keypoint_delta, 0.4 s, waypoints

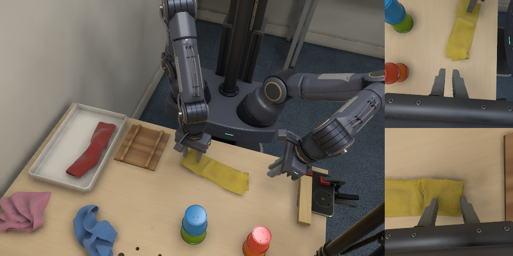R 54 960 682, 2 100 -1, -90 3 43, 40. L 281 817 538, -41 90 13, 31 0 95, 13. Base. Camera 988, 4 76 64, 100 -6 0

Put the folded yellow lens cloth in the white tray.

R494499502503500500502501499 L500500500 B500500500
